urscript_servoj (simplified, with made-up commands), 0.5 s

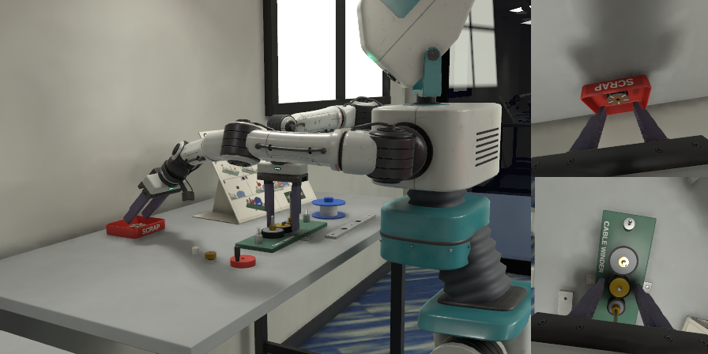R joints 99 7 -96 85 -81 86 -18, 444 26 34, 0 0 -100, 100 9 0, 64. L joints 94 15 -111 44 -106 41 47, 814 200 48, 73 4 -69, -5 100 0, 58. Torso joints 288. Base. Camera -409 1271 394, 58 -80 -15, -81 -59 -2
right: servoj([1.7322, 0.1295, -1.6757, 1.4855, -1.4057, 1.5012, -0.3157])
right: rq_move(128)
left: servoj([1.6423, 0.2659, -1.9416, 0.7723, -1.8445, 0.7233, 0.8271])
left: rq_move(140)
set_torso([0.288])
set_base([0.000, 0.000, 0.0000])

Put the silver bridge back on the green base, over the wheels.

right: servoj([1.8699, 0.1704, -1.5624, 1.4863, -1.2843, 1.6511, -0.3290])
right: rq_move(152)
left: servoj([1.7879, 0.3388, -1.9473, 1.0061, -1.8052, 1.0735, 1.0946])
left: rq_move(166)
